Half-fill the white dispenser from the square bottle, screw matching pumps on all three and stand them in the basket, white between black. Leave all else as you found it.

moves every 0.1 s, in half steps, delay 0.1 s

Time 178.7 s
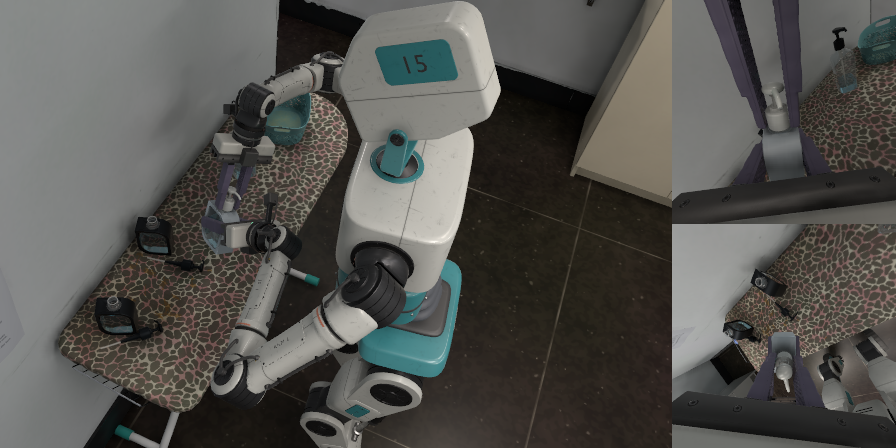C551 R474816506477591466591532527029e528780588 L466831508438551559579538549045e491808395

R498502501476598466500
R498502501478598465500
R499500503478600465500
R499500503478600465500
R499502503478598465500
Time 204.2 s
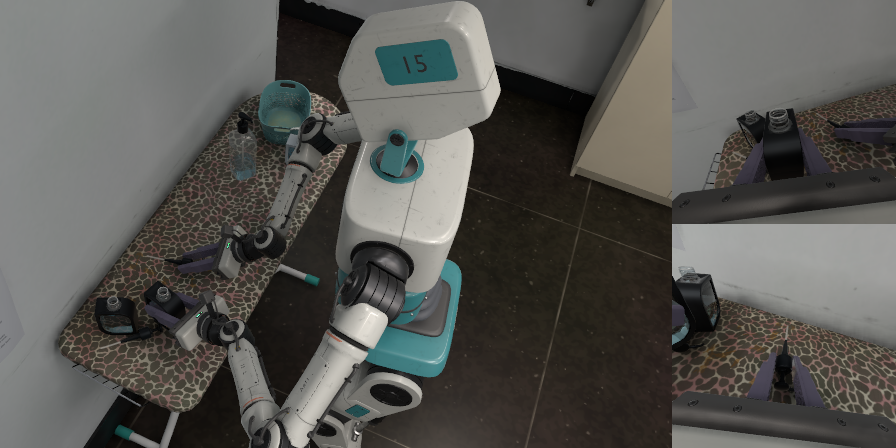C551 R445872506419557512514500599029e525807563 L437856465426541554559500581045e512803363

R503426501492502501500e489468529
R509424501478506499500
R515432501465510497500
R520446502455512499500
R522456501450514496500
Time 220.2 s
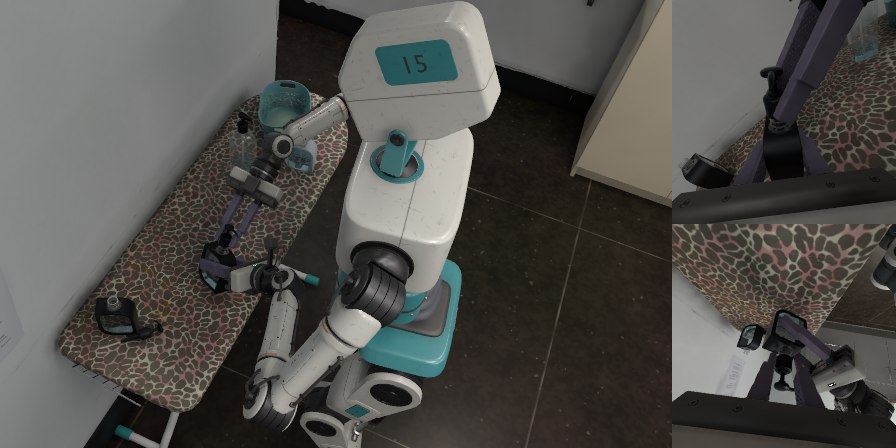C551 R472843499459549424589506455029e559799596 L464860499429546553570539560045e507819389

R503490501
R504482505
R503490503
R499502498
R499506496
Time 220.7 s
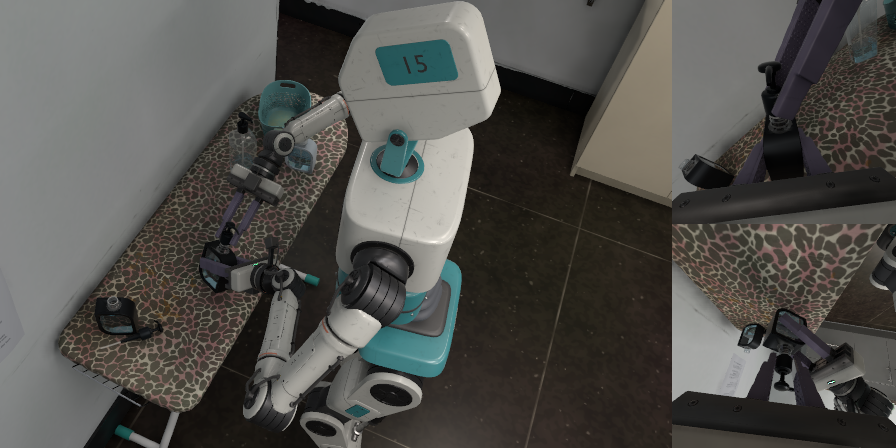C551 R473841500459550424589506455029e560798597 L464860499429546553570539560045e506819389

R499508498
R499508498
R499506496
hold
hold
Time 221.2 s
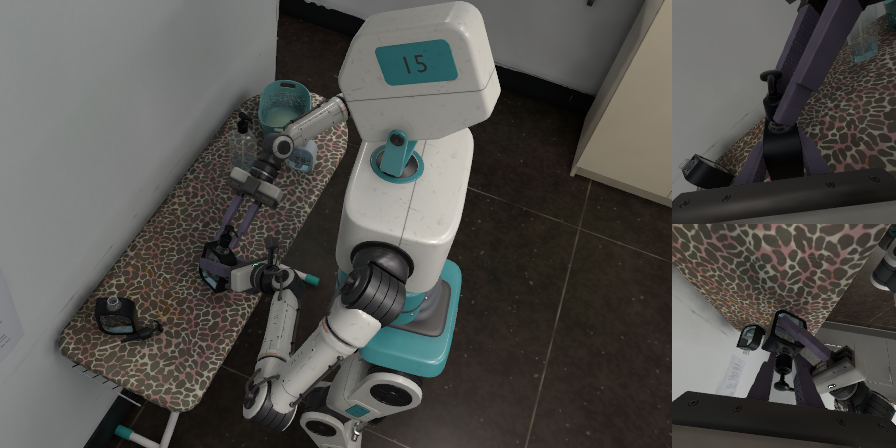C551 R472843499459550424589506455029e559799596 L464860499429546553570539560045e506819389

hold
hold
hold
hold
hold
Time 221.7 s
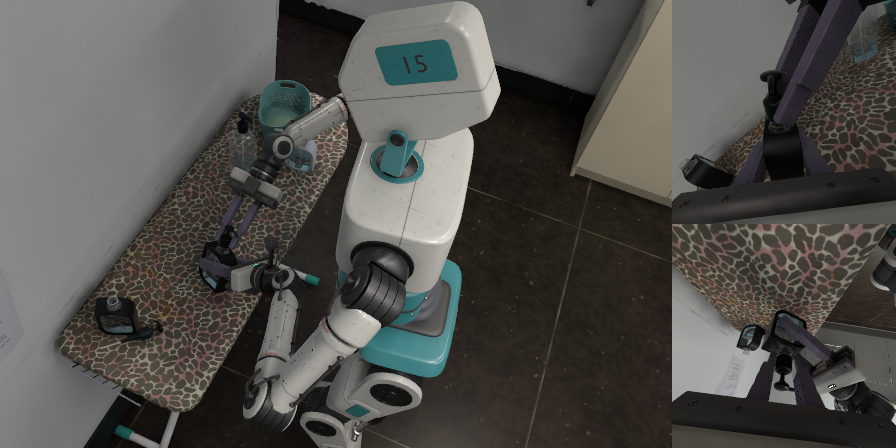C551 R472843499459550424589506455029e559799596 L464860499429546553570539560045e507819389

hold
hold
hold
hold
hold
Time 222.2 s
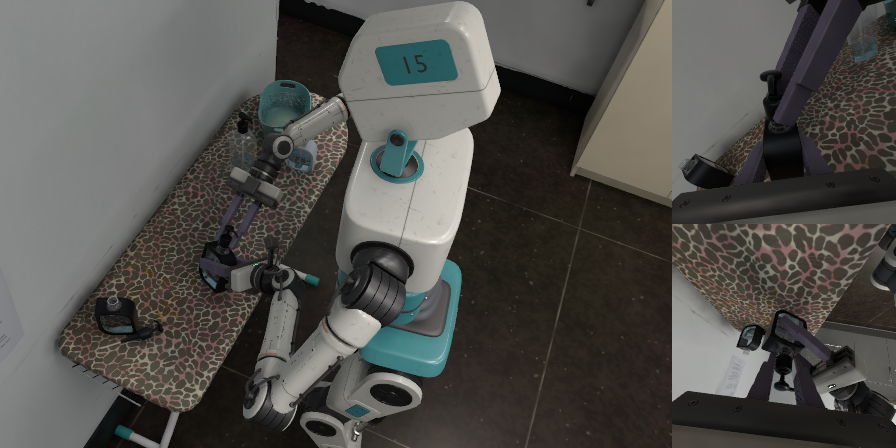C551 R472843499459550424589506455029e559799596 L464860499429546553570539560045e506819389

hold
hold
hold
hold
hold
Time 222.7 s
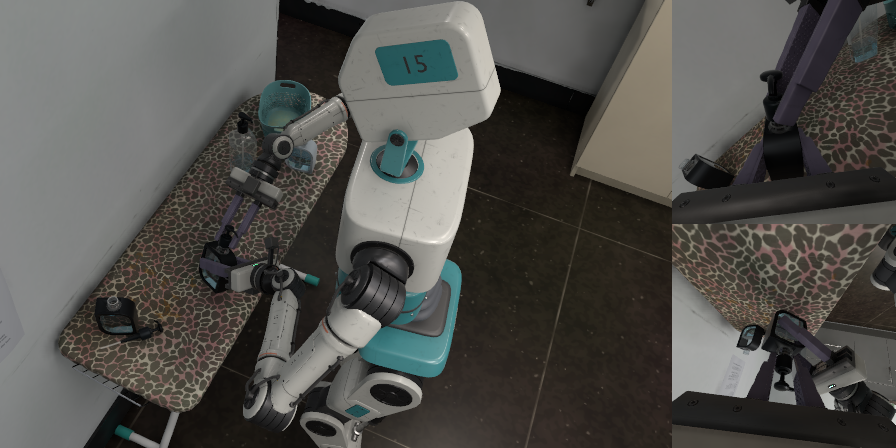C551 R472843499459550424589506455029e559799596 L464860499429546553570539560045e506819389

hold
hold
hold
hold
hold
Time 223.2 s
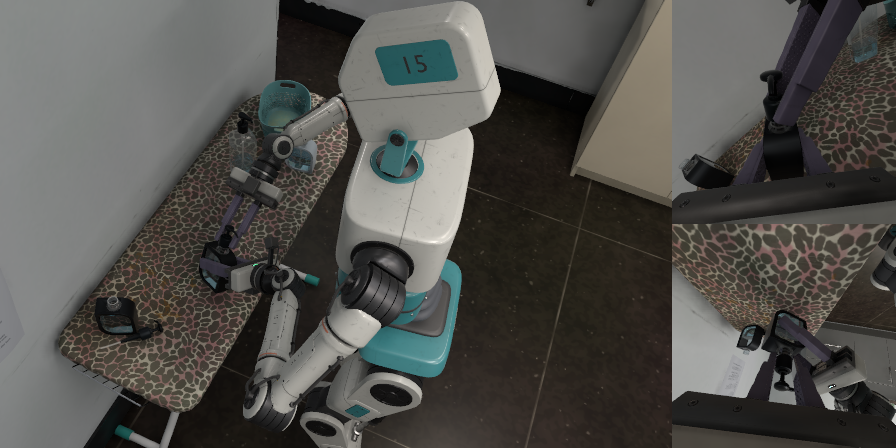C551 R472843499459550424589506455029e559799596 L464860499429546553570539560045e506819389

hold
hold
hold
hold
hold
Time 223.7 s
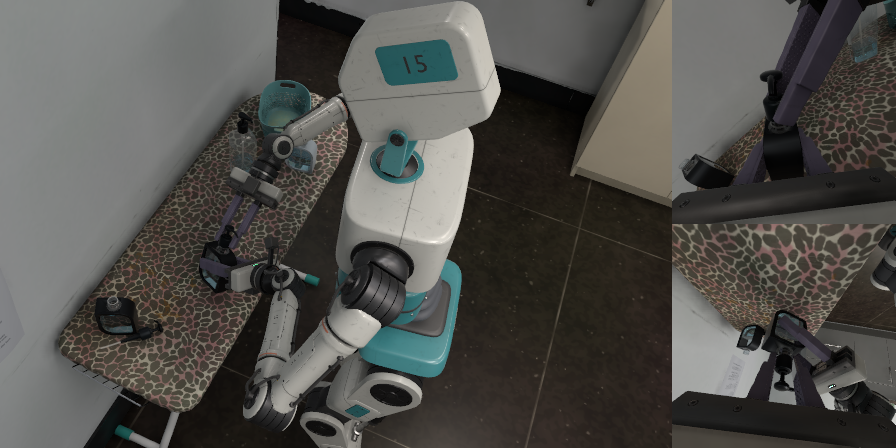C551 R472843499459550424589506455029e559799596 L464860499429546553570539560045e506819389

hold
R499506498
R497510497
R497510497
R497510497500500500540
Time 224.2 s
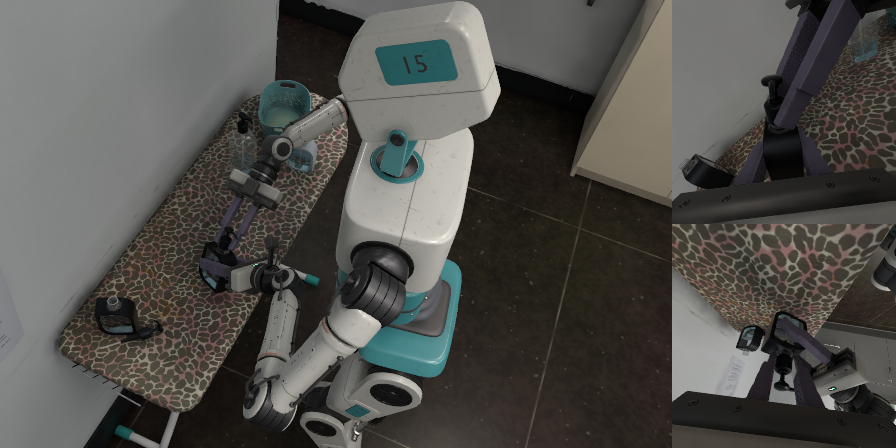C551 R472844498459550424589506455029e559800595 L464860499429546553570539560045e506819389

R499506498500500500540
R500502500500500500540
R500500500501500502540
R500500500500500500526
hold
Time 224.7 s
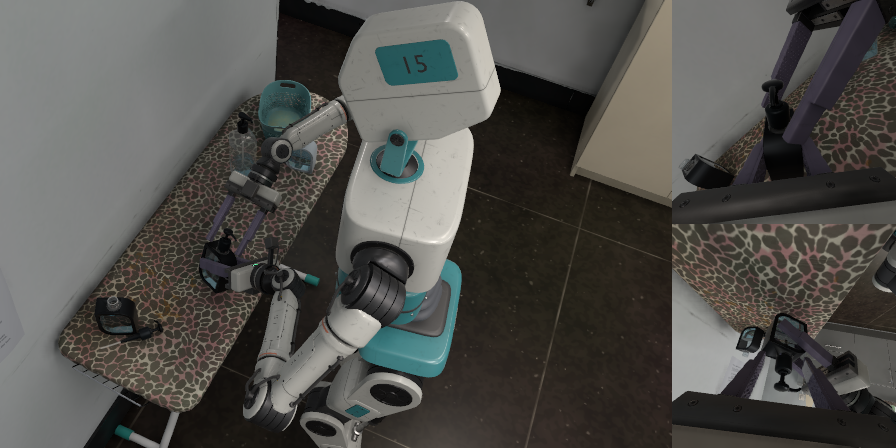C551 R472845498458550424589506455069e559800595 L464860499429546553570539560045e506819389

hold
hold
R500500500503498503500
R500500500514492510500
R499500498527484516500
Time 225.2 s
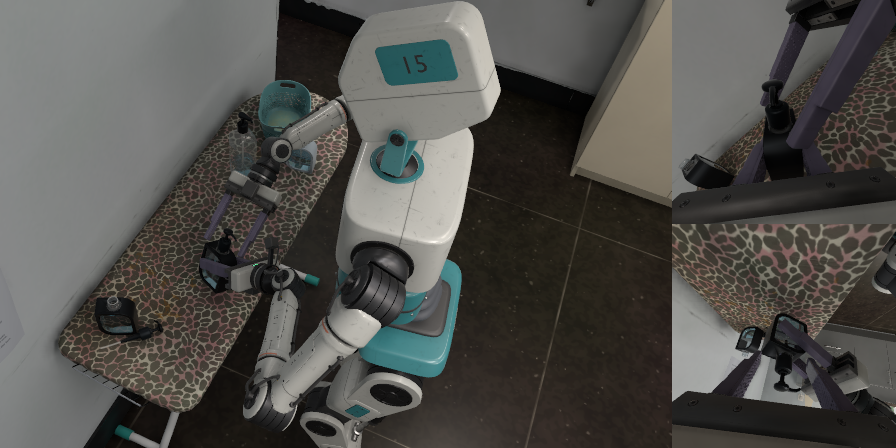C551 R472845498459551424590509457082e559800595 L464860499429546553570539560045e506819389

R499500498538476523500
R500502500543470527500
R501500502546464529500
R503500501546458529500e454474495
R501500502546454529500
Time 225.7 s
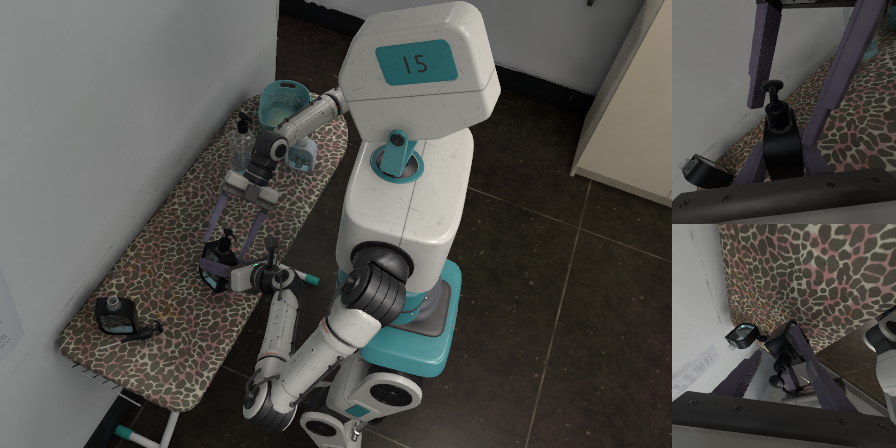C551 R472845498464568436591542493082e551796595 L464860499429546553570539560045e506819389

R501500502546452529500
R502500499545450525500
R500500500543448521500
R501498502542450517500
R501498502539454514500
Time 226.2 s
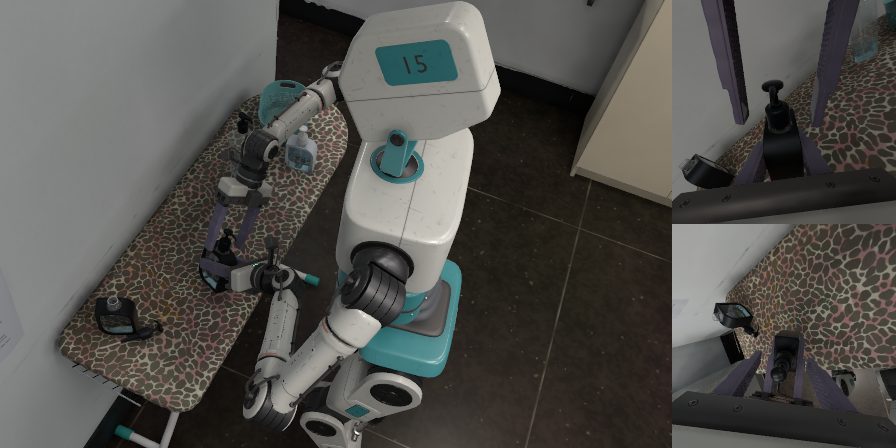C551 R472845498472585456563551558082e534788590 L464860499429546553570539560045e506819389

R501498502533460510500
R501498502525466506460
R501500502514480504460
R502500499504494501460
R502500499
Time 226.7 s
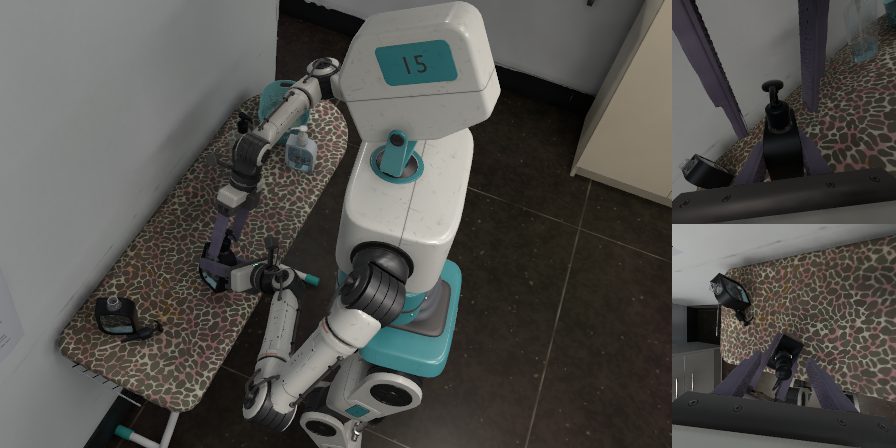C551 R472845499477592467543540581082e527783586 L464860499429546553570539560045e506819389

R500500500499502498460
R500500500500502500460
R500500500500500500466
hold
R500500500497506499500
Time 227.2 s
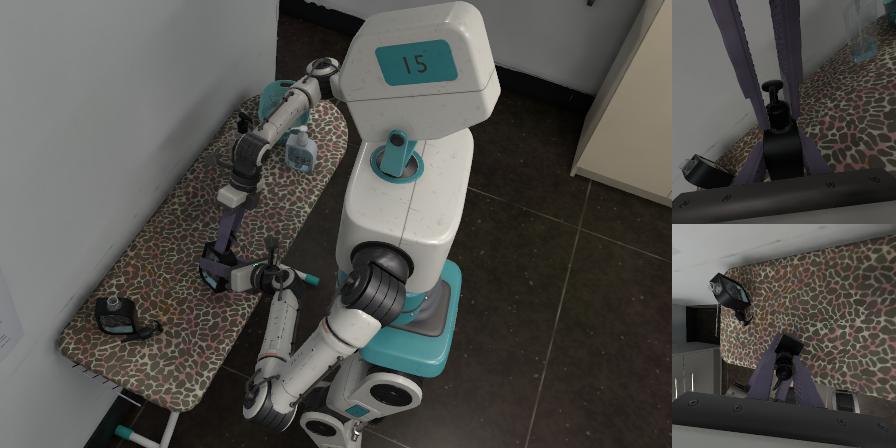C551 R472845499477592467543540581029e527783585 L464860499429546553570539560045e507819389

R500500500489542487500
R500500500482578472500
R500500500478592465500
R500502500476596466500
R500500500476596466500e507518496
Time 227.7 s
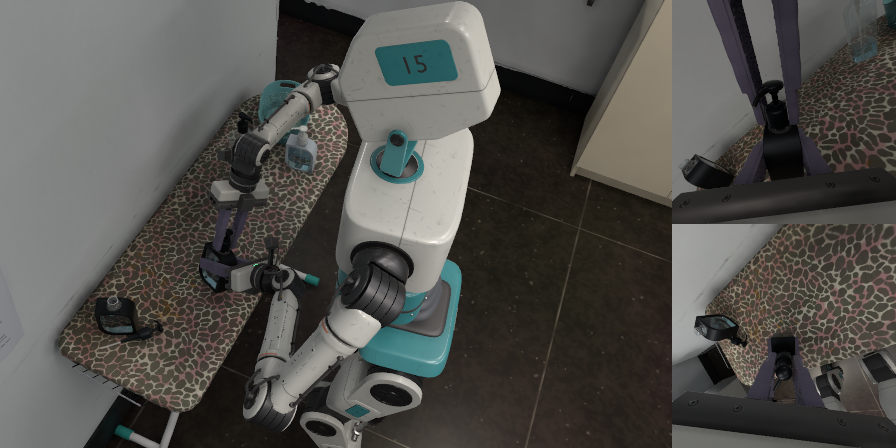C551 R472845499477592467587534536029e528787585 L464860499429546553570539560045e506819389

R500500500478596465500
R500500500478596465500
R500502500478598465500
R500500500478598465500
R500502500478596467500 L500500500497498499500
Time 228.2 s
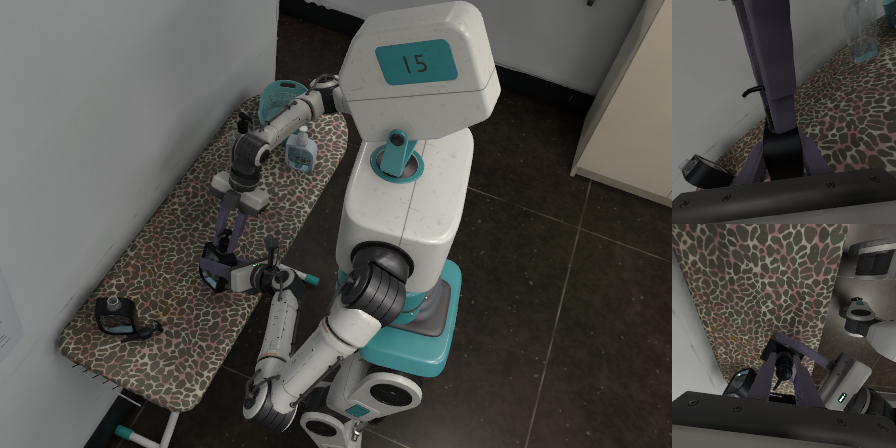C551 R472845499478592467584500445029e530793582 L464860499429546553570539560045e507819389

R500502500478596467500
R500502500478596465500
R500500500478596465500
R500500500479596465500e504522486
R500502500479596465500
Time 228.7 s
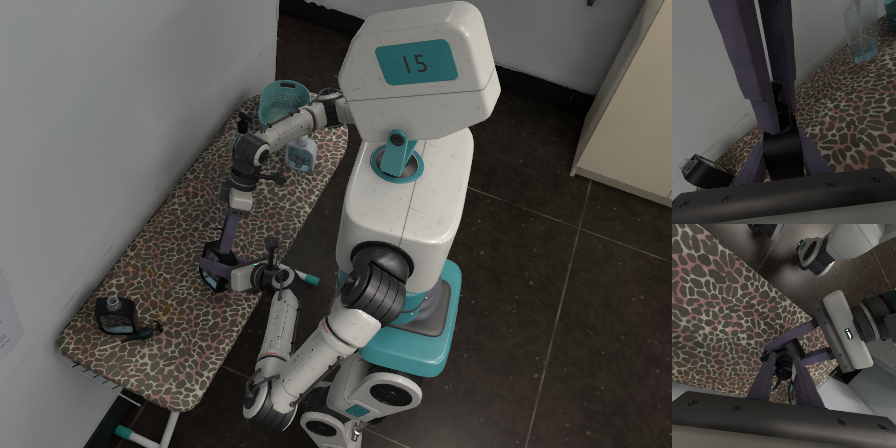C551 R472845499478591466503466406029e533801579 L464860499429546553570539560045e507819389

R500502500478596465500
R500500500478598465500
R500500500479596465500
R499502498479596465500
R502502499478596465500
